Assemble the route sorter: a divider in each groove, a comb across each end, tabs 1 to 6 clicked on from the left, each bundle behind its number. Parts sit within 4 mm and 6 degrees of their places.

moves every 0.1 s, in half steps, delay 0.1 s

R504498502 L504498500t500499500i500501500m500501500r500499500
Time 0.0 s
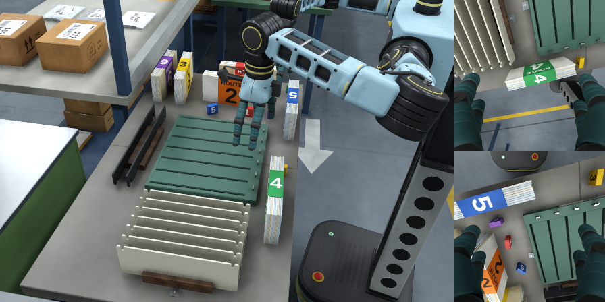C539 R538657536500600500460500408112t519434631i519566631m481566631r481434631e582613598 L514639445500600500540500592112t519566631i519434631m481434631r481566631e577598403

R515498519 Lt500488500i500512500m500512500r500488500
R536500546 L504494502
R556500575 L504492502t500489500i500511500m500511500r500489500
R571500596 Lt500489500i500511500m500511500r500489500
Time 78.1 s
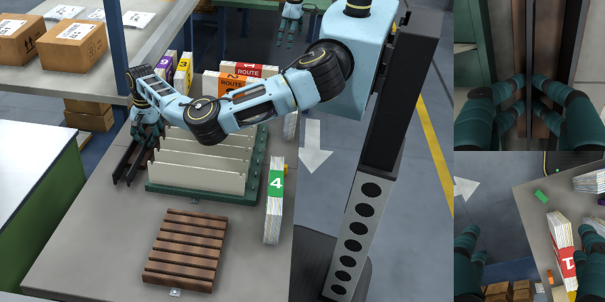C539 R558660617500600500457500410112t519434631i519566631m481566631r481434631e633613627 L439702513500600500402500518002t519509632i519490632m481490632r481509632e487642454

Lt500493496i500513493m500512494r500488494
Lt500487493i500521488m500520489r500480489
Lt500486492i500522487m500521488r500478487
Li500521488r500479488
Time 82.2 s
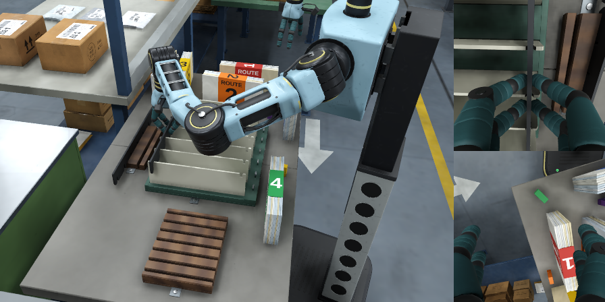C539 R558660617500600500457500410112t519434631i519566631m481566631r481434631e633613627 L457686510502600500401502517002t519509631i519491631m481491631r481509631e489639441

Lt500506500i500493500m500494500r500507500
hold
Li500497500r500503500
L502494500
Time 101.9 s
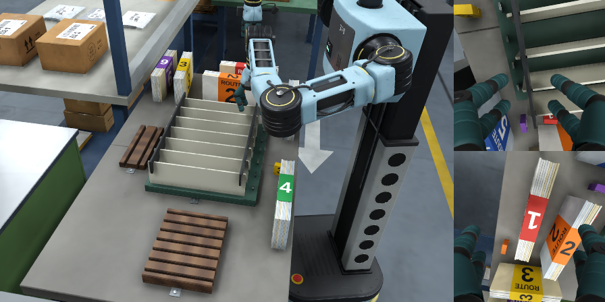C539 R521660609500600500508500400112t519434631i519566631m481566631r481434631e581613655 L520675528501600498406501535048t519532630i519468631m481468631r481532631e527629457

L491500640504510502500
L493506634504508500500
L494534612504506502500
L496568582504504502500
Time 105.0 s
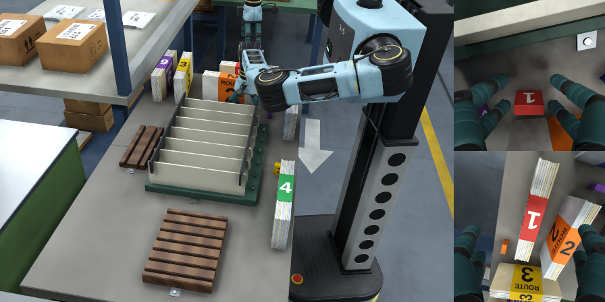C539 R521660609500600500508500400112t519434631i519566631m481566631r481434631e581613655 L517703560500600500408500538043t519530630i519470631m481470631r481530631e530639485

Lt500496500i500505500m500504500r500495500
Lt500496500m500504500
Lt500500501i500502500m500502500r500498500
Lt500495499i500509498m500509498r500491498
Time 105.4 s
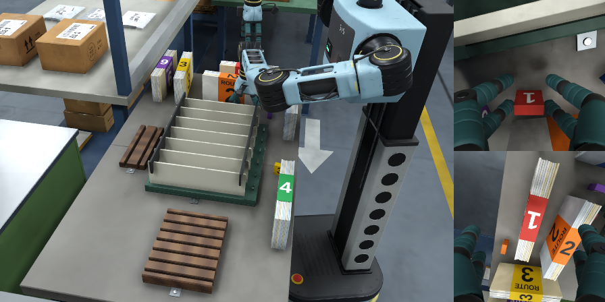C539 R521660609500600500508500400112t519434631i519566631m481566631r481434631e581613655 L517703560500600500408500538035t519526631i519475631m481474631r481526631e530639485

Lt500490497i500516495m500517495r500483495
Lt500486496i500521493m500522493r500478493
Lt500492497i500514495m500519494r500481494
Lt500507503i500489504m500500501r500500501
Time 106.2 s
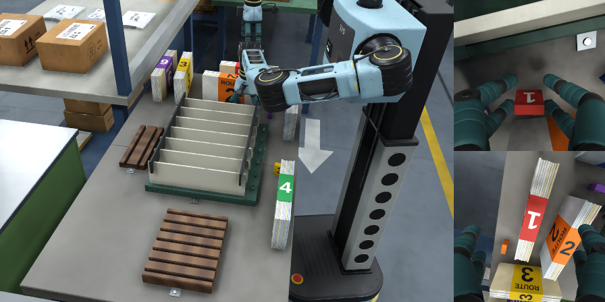C539 R521660609500600500508500400112t519434631i519566631m481566631r481434631e581613655 L517703560500600500408500538031t519524631i519477631m481474631r481526632e530639485

L502450498
L502418498m500503500r500498499
L502388496r500497499
L505376490
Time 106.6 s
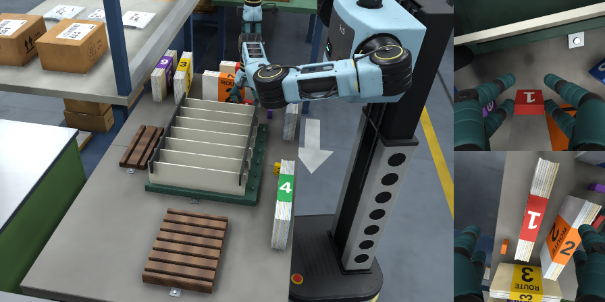C539 R521660609500600500508500400112t519434631i519566631m481566631r481434631e581613655 L517691560500600500408500538033t519525631i519476631m481474632r481526631e528634484

L505384478500494498500m500503499
L506402462500488498500r500497499
L505430446500474498500m500504499
L505454436498464500500m500504499r500496499e493494448
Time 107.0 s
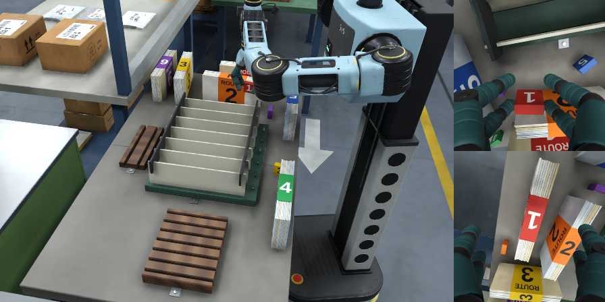C539 R521660609500600500508500400112t519434631i519566631m481566631r481434631e581613655 L518674555500600501405500532033t519525631i519476631m481474632r481526631e526627478

L506474424498456500500e497510436
L506488416498454500500e498500426
L507496410498452498500m500504499e500488416
L509498408498452498500r500495500e505488410
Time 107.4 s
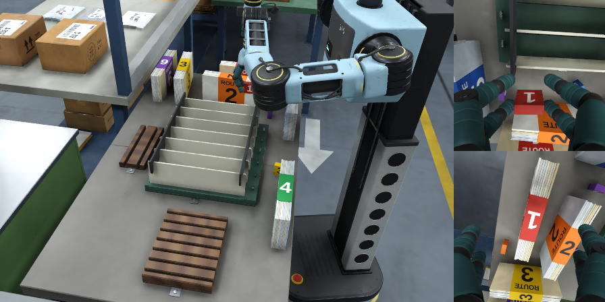C539 R521660609500600500508500400112t519434631i519566631m481566631r481434631e581613655 L518671541499600501400499506033t519525631i519476631m481475631r481526631e525627465

L509500406498450498500m500505499e511494412
L507500406500450498500
L507500406500450498500r500495499
L507500406498452498500m500505498
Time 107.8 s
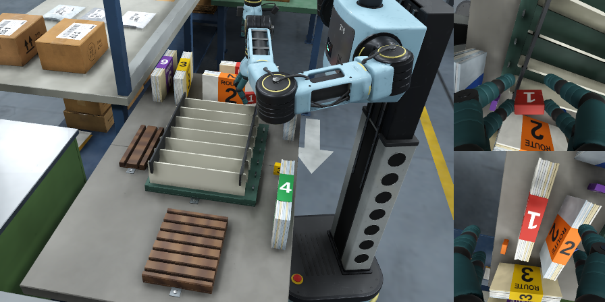C539 R521660609500600500508500400112t519434631i519566631m481566631r481434631e581613655 L519671526499600501403500477033t519525631i519476631m481475631r481525632e528626450

L509500404498452498500
L509500404498452498500
L509500406498452500500r500494498
L507500406498452500500
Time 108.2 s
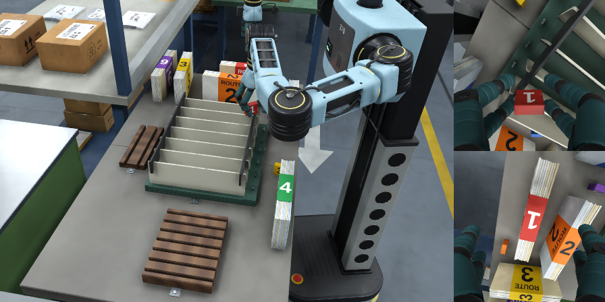C539 R521660609500600500508500400112t519434631i519566631m481566631r481434631e582613655 L520671510500600501413500451033t519525631i519476631m481475631r481525632e534627435

L507500406498452498500m500506499
L507502406500450498500
L507500406500450498500
L507500406498452500500
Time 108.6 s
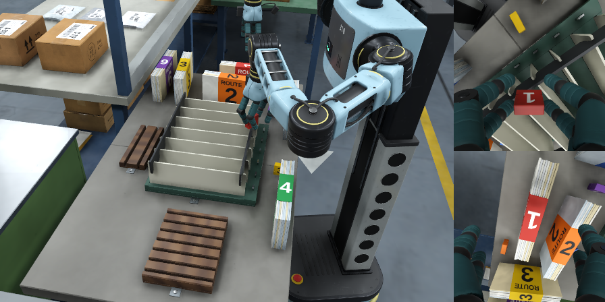C539 R521660609500600500508500400112t519434631i519566631m481566631r481434631e582613655 L521671494500600501430500428033t519525631i519476631m481475631r481525631e544626422

L509500406498452500500
L509500406498452500500m500507499
L509502408498452498500
L507502412498452498500r500494498
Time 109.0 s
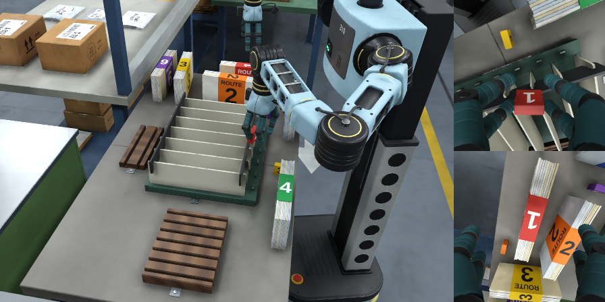C539 R521660609500600500508500400112t519434631i519566631m481566631r481434631e581613655 L522671479500600500453500412033t519525631i519476631m481475631r481525631e557625411

L506510420500452500500m500507499
L506518430500454500500r500493498
L505540440500466500500
L505562448498480500500r500493499
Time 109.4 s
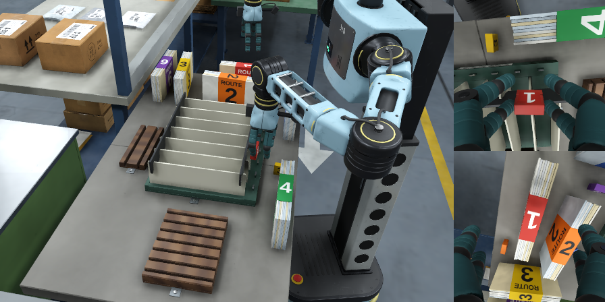C539 R521660609500600500508500400112t519434631i519566631m481566631r481434631e581613655 L523674466500600501478501402033t519525631i519476631m481475631r481525631e569623405

L504584466
L503592482
L502570494
hold
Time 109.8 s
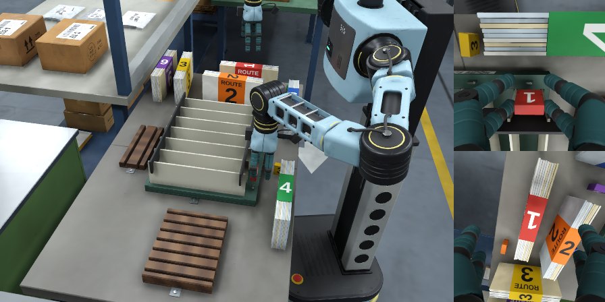C539 R521660609500600500508500400112t519434631i519566631m481566631r481434631e581613655 L523688462501600500482500402033t519525631i519476631m481475631r481525631e573626404

L504512500500500502500m500508499r500492499
hold
hold
Lm500508498r500492498
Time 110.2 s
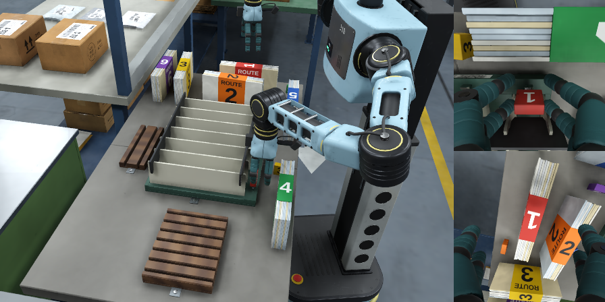C539 R521660609500600500508500400112t519434631i519566631m481566631r481434631e581613655 L523690462500600500482500402033t519525631i519476631m481475632r481525632e573626404

hold
hold
L502498502
Lm500508497
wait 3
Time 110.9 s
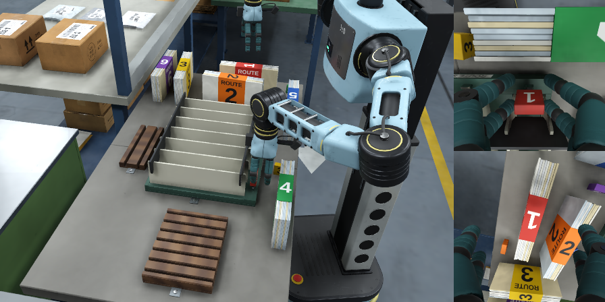C539 R521660609500600500508500400112t519434631i519566631m481566631r481434631e581613655 L523690462500600500482500402033t519525631i519476631m481475631r481525631e573626404

L502512500r500491497
L502522502
L502524502
L502520500
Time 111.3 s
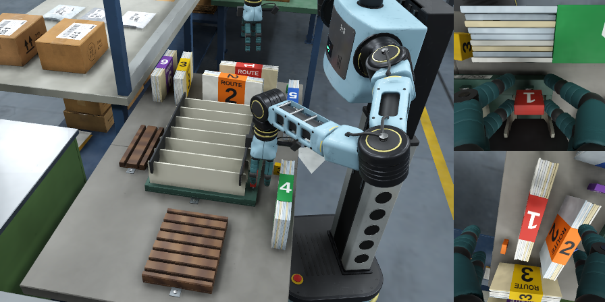C539 R521660609500600500508500400112t519434631i519566631m481566631r481434631e581613655 L523692462500600500482500402033t519525631i519476631m481475631r481525631e572627405

L502516498m500509498
L502514498
hold
hold
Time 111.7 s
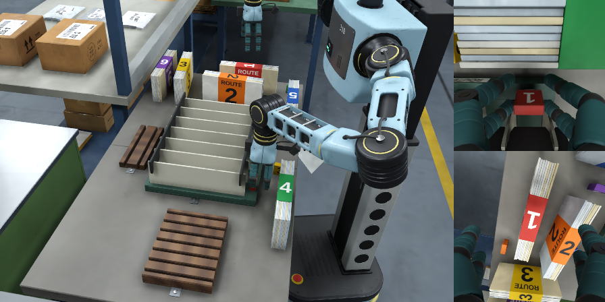C539 R521660609500600500508500400112t519434631i519566631m481566631r481434631e581613655 L523695462500600500482500402033t519525631i519476631m481475631r481525631e572628405

L502500500
hold
Lm500510498
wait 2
L502500500r500491498
L502502500t500505500i500494500m500504499r500497499
Lm500503499r500498499
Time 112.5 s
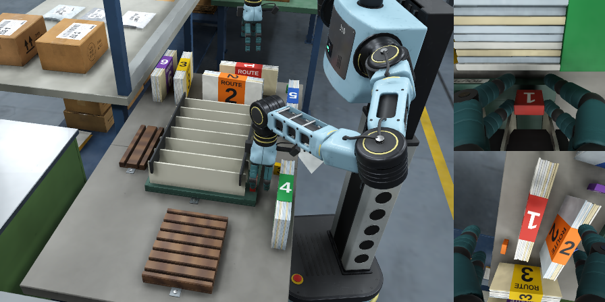C539 R521660609500600500508500400112t519434631i519566631m481566631r481434631e581613655 L523695462500600500482500402034t519525631i519475631m481475631r481525631e572628405

Li500495500m500502499r500499499
Lm500501499r500499499
Lm500500499r500500499
hold
Lm500499500r500501500
Lm500499500
